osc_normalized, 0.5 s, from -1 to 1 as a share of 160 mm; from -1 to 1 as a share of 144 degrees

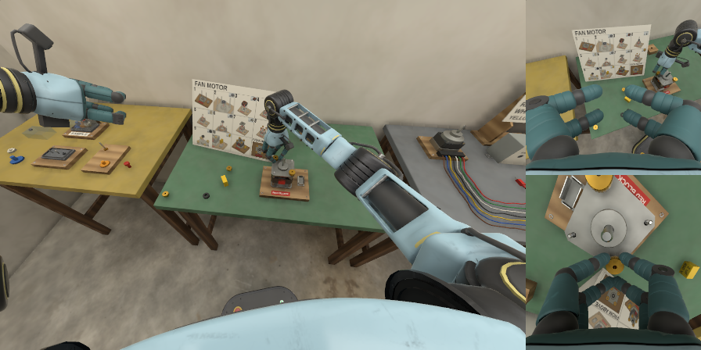R 593 -143 938, -2 0 -100, -35 94 1, 11, tips 19 -11 128, 19 15 130, -19 5 127, -19 -5 126. L 522 225 1238, 67 -47 -57, -58 -82 0, 24, tips 19 20 109, 19 -20 109, -19 -20 109, -19 20 109. Base. Camera 123 -13 1444, 60 -11 -79, -17 -99 0

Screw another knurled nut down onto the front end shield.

[0.000, 0.000, 0.000, 0.000, 0.000, 0.000, 0.91, 0.006, -0.117, 0.059, 0.000, 0.220, 0.138, 0.000, 0.164, 0.101, 0.000, -0.164, 0.104, 0.000, 0.000, 0.000, 0.000, 0.000, 0.000, 0.57, 0.000, 0.000, 0.000, 0.000, 0.000, 0.000, 0.000, 0.000, 0.000, 0.000, 0.000, 0.000, 0.000, 0.000, 0.000]
